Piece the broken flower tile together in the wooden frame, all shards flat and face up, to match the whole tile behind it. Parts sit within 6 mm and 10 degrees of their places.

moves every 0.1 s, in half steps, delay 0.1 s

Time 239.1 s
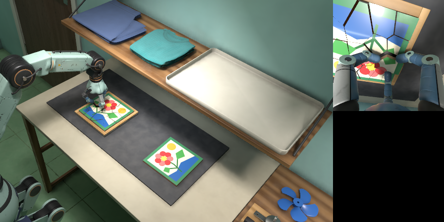C544 R440783556501600500446500584040t500472633i523513632m474514633e379696497

hold
Rt500499500i492500496m511498495
hold
Rm512497494
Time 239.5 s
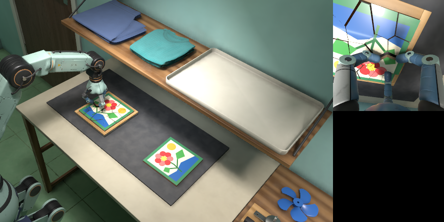C544 R440783555501600500445500584040t500472633i523513632m474514633e379696497

Rt500501500m512497494
Rt500502499i490499495m513496494
Rt500503499i488498495m514496494
Rt500504498i487498494m515495493
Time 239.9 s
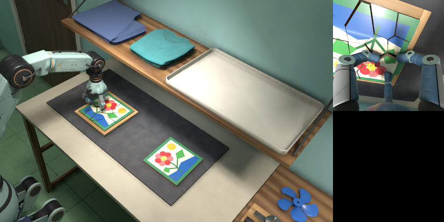C544 R440783555501600500445500584041t500471633i524513632m474514632e379696497

R501500502
Rm515496493
Rm514496494
Rt500503499
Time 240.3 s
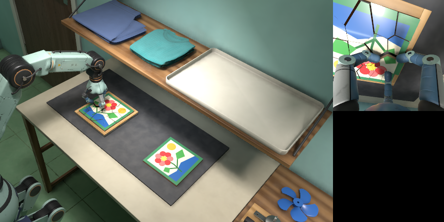C544 R440783556501600500445500584041t500472633i524513632m474514632e379696497

R502500499m514496493
Rm515496493
hold
R499502496
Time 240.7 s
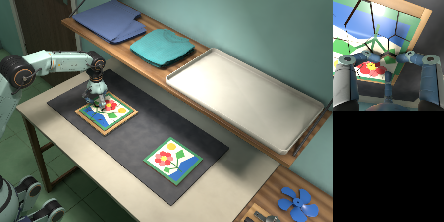C544 R440783556501600500445500584041t500472633i524513632m474514632e379697498

R499504496m514496493
R499504498
R500506500
R500512500
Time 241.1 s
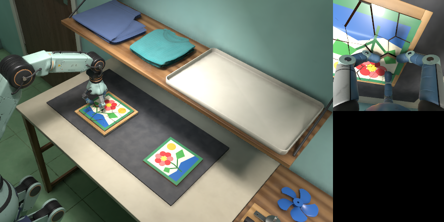C544 R440784555501600500445500584041t500472633i524513632m474514632e379696497

R500512500
hold
hold
Rm515496493
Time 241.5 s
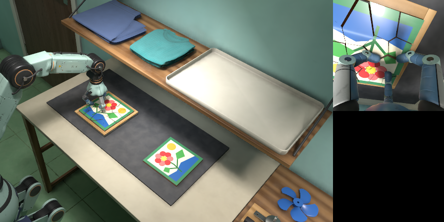C544 R440786555501600500445500584041t500472633i524513632m474514632e379697498

hold
Ri486498493
Rm514496493
Rt500502499
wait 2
Rt500501500i493499497m508498497
Rt500501500i499500500m501500500
R500498500t500498500i502501500m498501500
R500494500t500495501i504502501m496502502
R500490500t500493504i506504504m494503505
R500488500t500495503m496503503
R500488500
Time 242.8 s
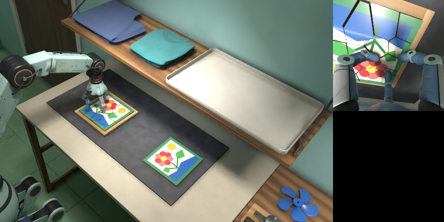C544 R440784555501600500445500584049t500468634i527515634m471516635e379697497

R500490500m500501500
hold
hold
hold
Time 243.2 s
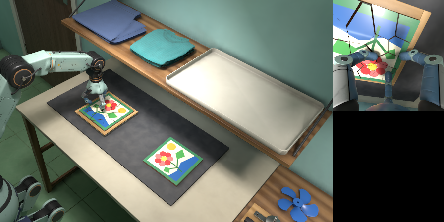C544 R440783555501600500445500584054t500465636i530517637m469518636e379696497

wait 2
R492500492
R480500481
R466500468
R457498456
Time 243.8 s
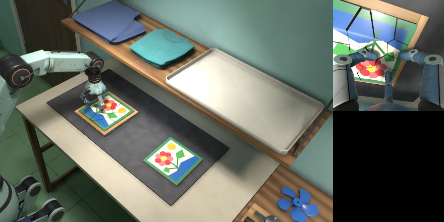C544 R438783553501600500445500584055t500465636i530517637m469518636e377694496

R448484448
R445470445
R449450450
R458436462
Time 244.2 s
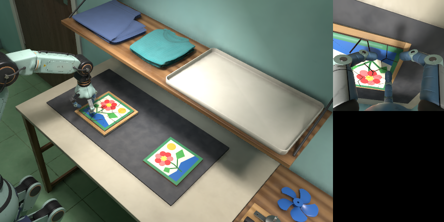C544 R427779542501600501445500584055t500465636i530517637m469518636e367686486

R469436471
R480446479
R488464487
R492480494
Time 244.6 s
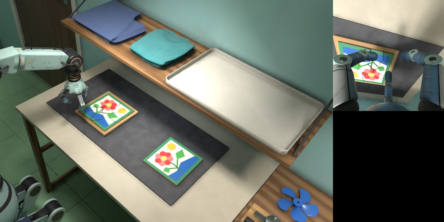C544 R420766535501600501445500584055t500465636i530517637m469518636e358681478

R497490497
hold
hold
hold
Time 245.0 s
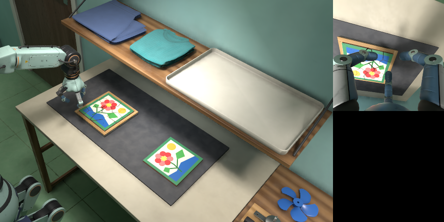C544 R419764534501600501445500584055t500465636i530517637m469518636e357680476

hold
hold
hold
hold
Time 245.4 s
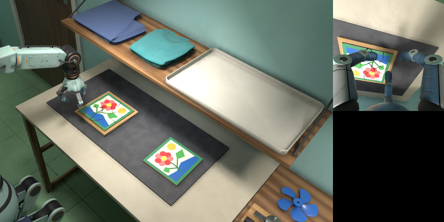C544 R419764534501600500445500584055t500465636i530517637m469518636e357680476

hold
hold
hold
hold
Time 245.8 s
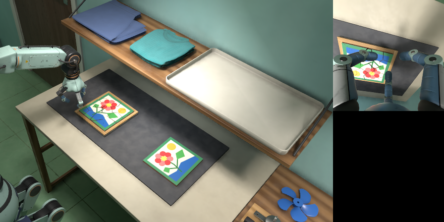C544 R419764534501600500445500584055t500465636i530517637m469518636e357680476

done
